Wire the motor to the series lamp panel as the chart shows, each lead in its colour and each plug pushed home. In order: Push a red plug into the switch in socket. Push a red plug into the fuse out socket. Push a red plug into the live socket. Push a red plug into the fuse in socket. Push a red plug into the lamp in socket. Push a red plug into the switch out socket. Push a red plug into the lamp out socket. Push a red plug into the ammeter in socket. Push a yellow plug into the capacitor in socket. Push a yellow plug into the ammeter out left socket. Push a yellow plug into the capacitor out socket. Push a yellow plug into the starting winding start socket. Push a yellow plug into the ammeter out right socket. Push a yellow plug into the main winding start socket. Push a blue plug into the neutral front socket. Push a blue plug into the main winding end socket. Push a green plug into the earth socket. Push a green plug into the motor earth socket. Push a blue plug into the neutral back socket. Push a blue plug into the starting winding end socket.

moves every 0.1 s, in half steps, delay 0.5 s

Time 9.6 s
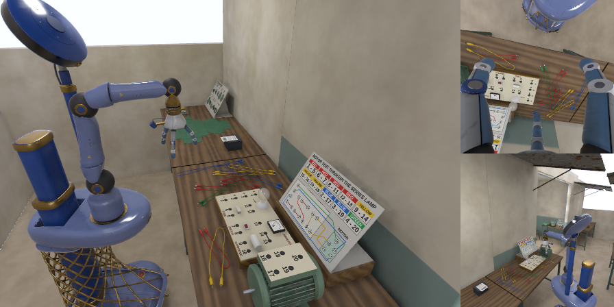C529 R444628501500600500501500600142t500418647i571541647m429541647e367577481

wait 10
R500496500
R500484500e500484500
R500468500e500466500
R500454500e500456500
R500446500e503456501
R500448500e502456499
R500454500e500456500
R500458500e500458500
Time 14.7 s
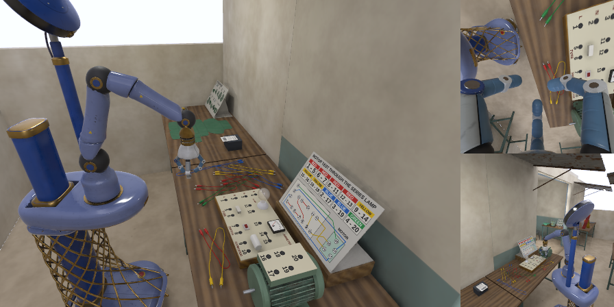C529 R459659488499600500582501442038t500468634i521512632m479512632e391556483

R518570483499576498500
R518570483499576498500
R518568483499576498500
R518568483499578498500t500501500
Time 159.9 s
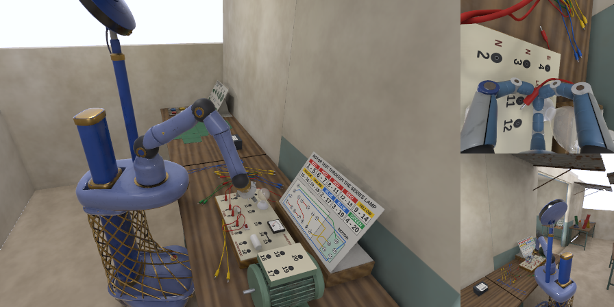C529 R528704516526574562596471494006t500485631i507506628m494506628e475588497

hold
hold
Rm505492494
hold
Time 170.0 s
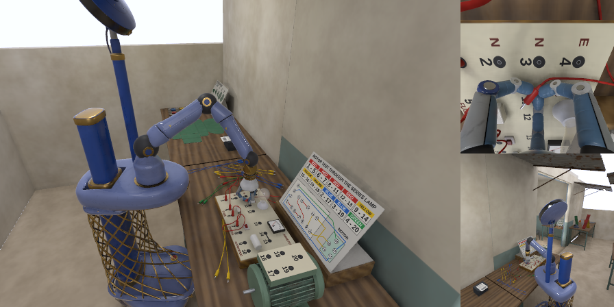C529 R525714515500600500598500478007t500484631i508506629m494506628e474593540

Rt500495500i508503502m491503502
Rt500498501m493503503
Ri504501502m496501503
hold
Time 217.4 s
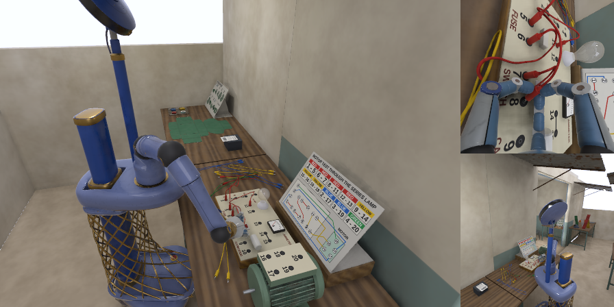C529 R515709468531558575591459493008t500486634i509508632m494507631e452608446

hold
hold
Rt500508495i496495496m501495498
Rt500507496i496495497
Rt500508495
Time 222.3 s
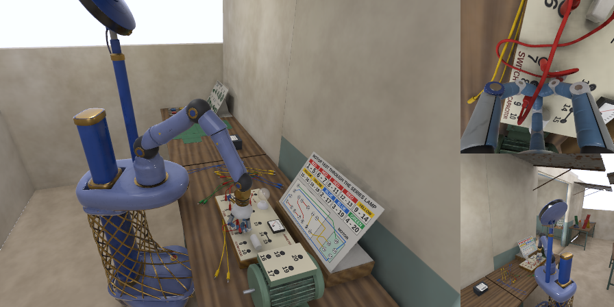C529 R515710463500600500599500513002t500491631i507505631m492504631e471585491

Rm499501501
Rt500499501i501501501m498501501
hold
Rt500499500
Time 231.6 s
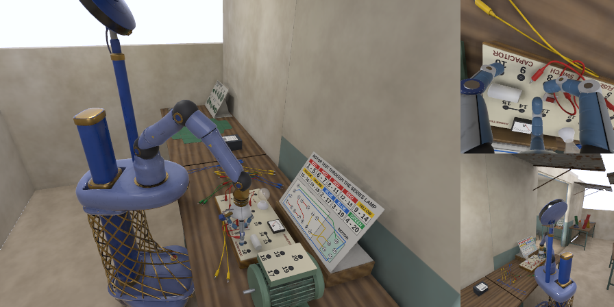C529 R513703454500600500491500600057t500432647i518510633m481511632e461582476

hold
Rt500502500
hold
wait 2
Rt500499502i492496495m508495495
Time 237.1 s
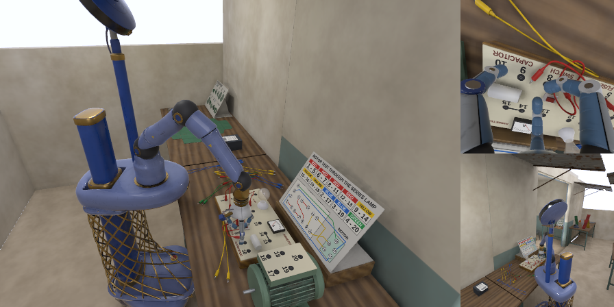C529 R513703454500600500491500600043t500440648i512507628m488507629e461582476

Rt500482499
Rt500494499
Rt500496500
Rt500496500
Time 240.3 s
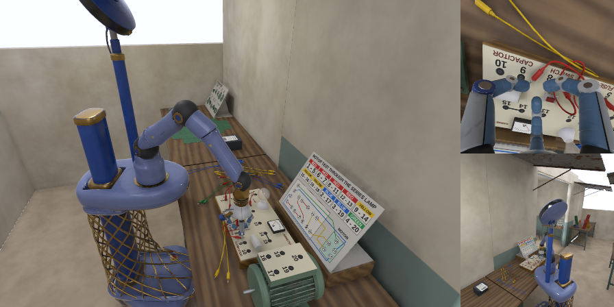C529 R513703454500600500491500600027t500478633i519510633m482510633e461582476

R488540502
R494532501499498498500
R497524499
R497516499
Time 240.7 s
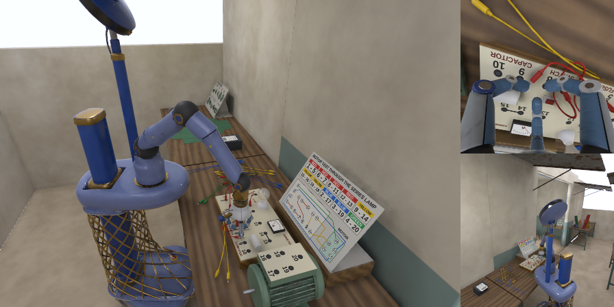C529 R512705455500600500490500599028t500478633i519511633m481511633e462583476

R500508500
R500508500
hold
Rm499501501
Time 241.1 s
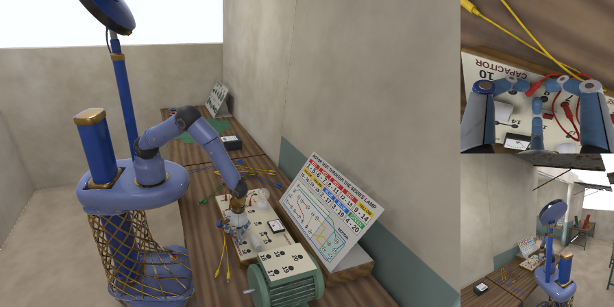C529 R510714455500600500488500599028t500478633i519511633m481511633e464587474

Rt500502501i499499501m502499501
R500506500t500508501i494496501m507496501
R500504500t500504500i497498500m503498500
Rt500506496i491494494m509495494
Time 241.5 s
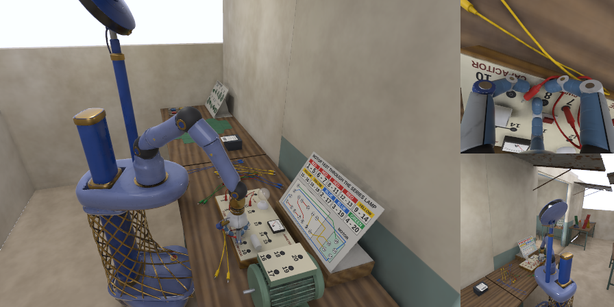C529 R510715455501600500488500599028t500478632i519511632m481511632e464587474

Rt500513491i482490486m517490486
Rt500517488i478487481m521487481
Rt500515490i483489486m517489485
Rt500514492i486490488m513489488
Rt500510495i490492492m509491492
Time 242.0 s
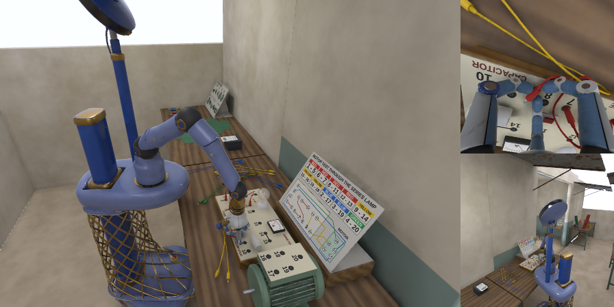C529 R510715455501600500488500599016t500484631i514508631m487508631e464587474

R498498501
R498496501
R500488500
R500478500
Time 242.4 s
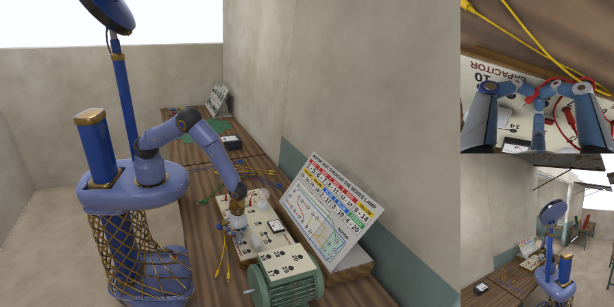C529 R510715455500600500488500599007t500486629i508507628m493507628e464588473

R500456500
R500440500
R500440500
R500454500t500511493i488491490m510490490
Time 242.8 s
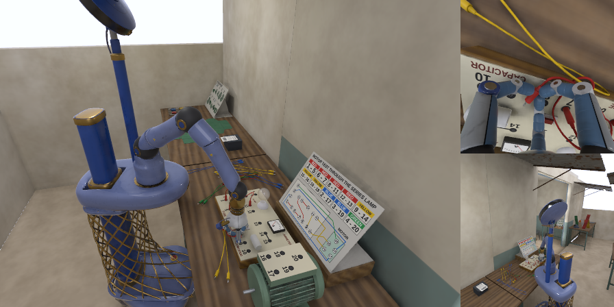C529 R510714455500600500488500599007t500486630i508507629m493508629e464587474

R502476499t500513491i486490487m512489487
Rt500510494i490492491m508491491
Ri490492492
hold
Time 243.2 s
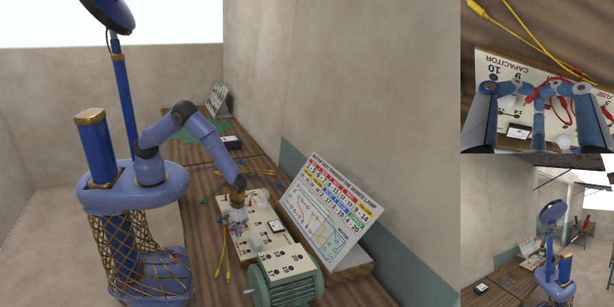C529 R510703455501600500488500599007t500486630i508507629m493508629e459580476

R498498501501502502500t500508495i492493493m507492493
R499492503504508500500t500507497i494494495m505493495
R502484504510516497500t500506497i496495496m503494496
R502470508517528493500t500505498i497496497m502495497e480488492
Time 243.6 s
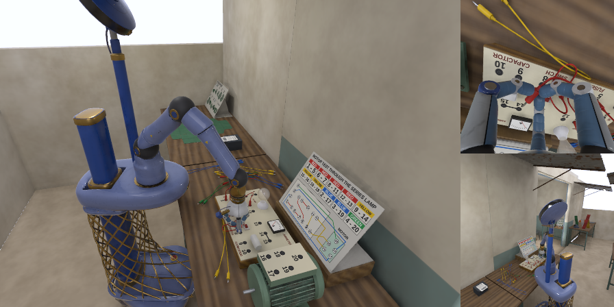C529 R510700455500600500488500599007t500486630i508507629m493508629e458579476

R503460514526542493500t500505497m501495497
R503454519534552496500
R503452519540558499500m502495497
R504460520544562502500t500506496m503495496
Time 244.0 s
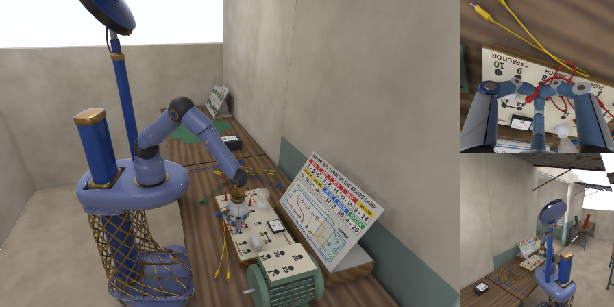C529 R510698455501600503494497600008t500486631i508507629m493508629e457578476

R507472521546562505500i496495496
R507484521549560508500i497495497
R504496520552556513500m502495497
R504512520552554517500
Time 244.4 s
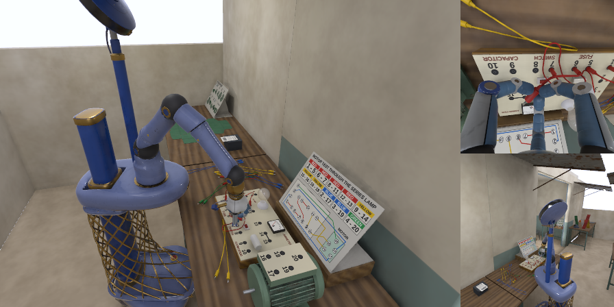C529 R511689460509597524529475592008t500485631i508507629m493507629e450575472

R505532522552552520500
R504556520552548522500
R503574519551542523500
R502578517543534520500
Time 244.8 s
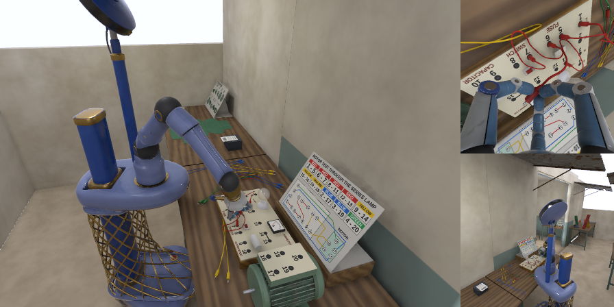C529 R512685464519587546562454563008t500485631i508507629m493507629e448577468

R500570513532524517500
R500546509519514510500
R500526504509506504500
R501510502
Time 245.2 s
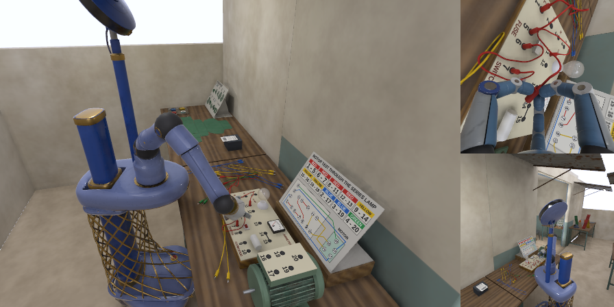C529 R514695470528567569587452512008t500485631i508507629m493507629e450592454

R500504500500502500500
Rt500505497
hold
hold
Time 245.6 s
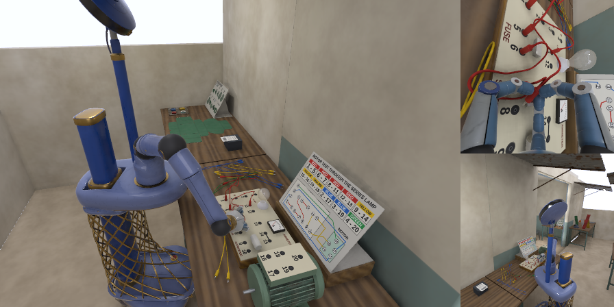C529 R514705472531557576591459494008t500486630i508507629m493507629e453604448

R498506496
R497512490
R497514486
R499512485
R502510492
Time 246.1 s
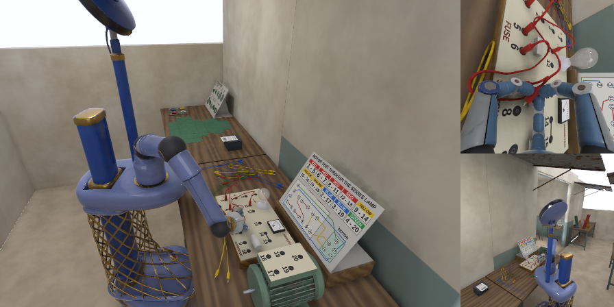C529 R514706472532557576591459493008t500486630i508507629m493507629e452604448

R504508500t500503498i501497499m499497499
R506508503
R508508502
R505506502m499497500
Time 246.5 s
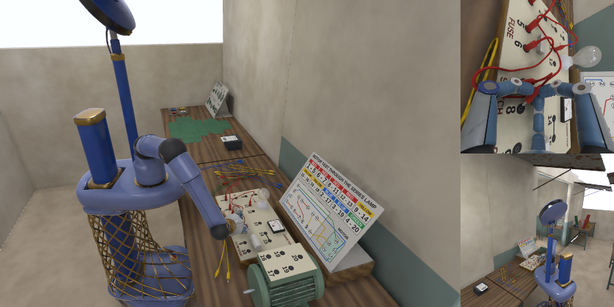C529 R514708470531557576591459493008t500485630i508507629m493507629e453607447

R502506499
Rt500505498i498496498m500497500
Ri496495497m500497499
Rt500506497i495495496m501496499
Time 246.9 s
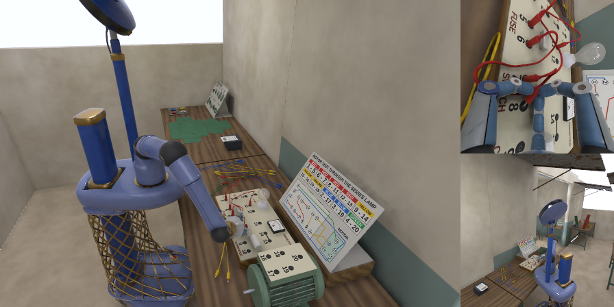C529 R515710469532557576591459493009t500485630i509507629m493507629e453609447

hold
hold
R498500496
R495500491500498500500
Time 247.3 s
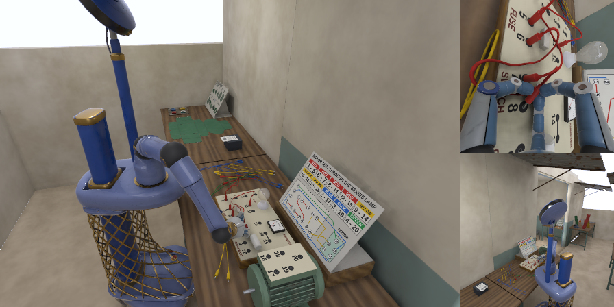C529 R515711469532557576591459493009t500485630i510507630m493507629e454610447

R492498486499498503500
R491496482498496508500
R493496479496492518500
R498496479492490527500t500508497i493495495m503494497
R500498482479490529500
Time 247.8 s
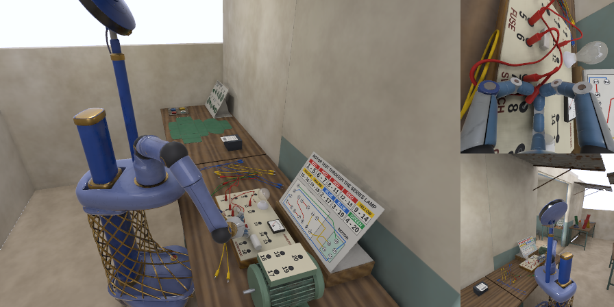C529 R515710469531557576591459493009t500485630i510507630m493508629e454609447

R502498487470490529500
R502500492463490529500
R504500495459492524500t500508495m500492497
R505500497454494520500
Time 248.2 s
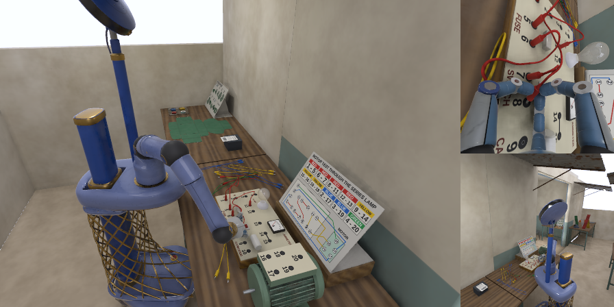C529 R514709467525560576594465497009t500486630i511506630m493508630e455609448

R505500497452496516500
R504500498451496510500
R503500501450498504500
R503500501452498499500
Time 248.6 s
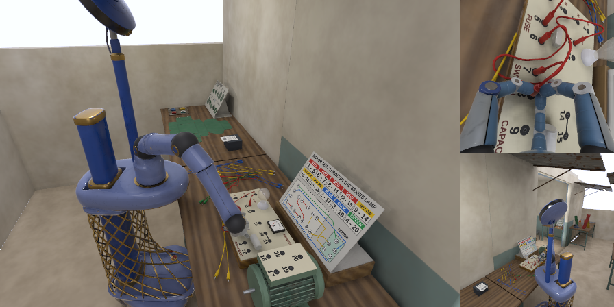C529 R513709464504579561599488509008t500486632i509507630m496509630e465601462

R505500497454498495500i492493494m501497500
R504500495465500494500
R503502494478500493500m502500499
R503504496489500497500
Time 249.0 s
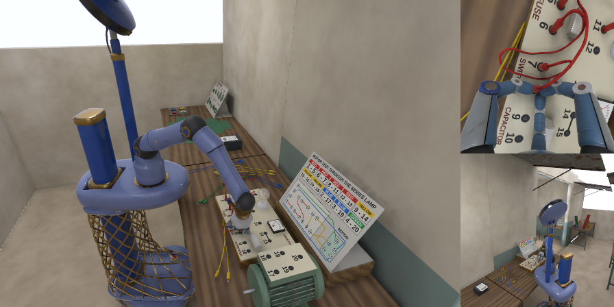C529 R514709463495595531599501513007t500486632i510508631m494506629e470591478

R501504497i493491493m503501498
hold
hold
Rm502501499
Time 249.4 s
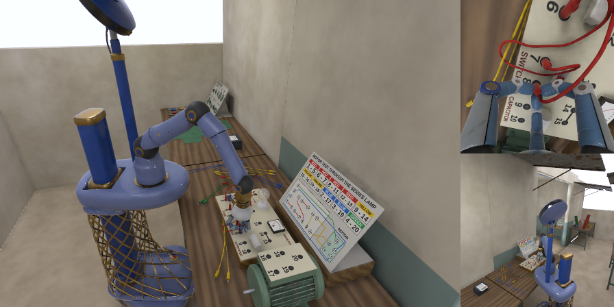C529 R515709462499600503599501513007t500487631i510509631m493503630e471585490

Rt500505497i494493495m502501500
R500502500t500502499i498497499m501500500
R501500502t500499500i501500500m499500500
R499498503t500498500i501501500
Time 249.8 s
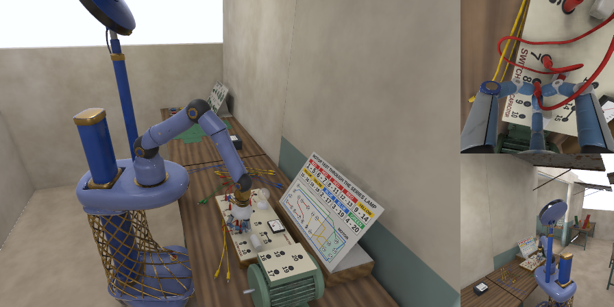C529 R515710461500600500599500513007t500487631i510509631m493504629e471585491

R499494503t500498500i502501500m498501500
R498488501t500497500i502501500m497501500
R498484501i503501500m497501500
R498486501i502500500m495502501
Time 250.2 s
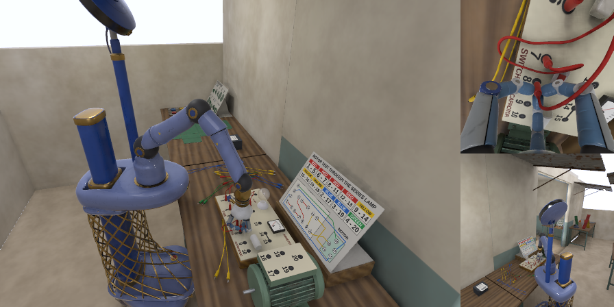C529 R515710461500600500599500513008t500487631i510509631m493505630e471585491

R498490501t500499501i502499501m495503502
R500494500i502499501
Rt500499501i502499501m497502502
hold
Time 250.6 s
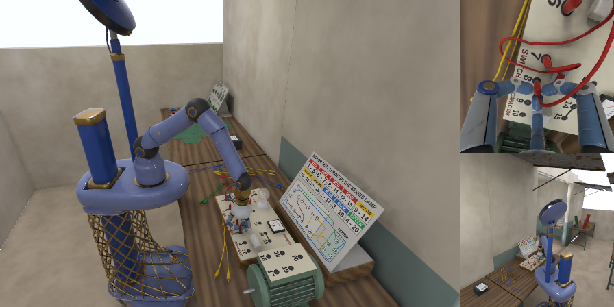C529 R515708462500600500599500513013t500484631i512510631m491506630e470584491

hold
R499498503t500505500i496497500m504498500
R499494503
Rt500505500i496497500m504497500
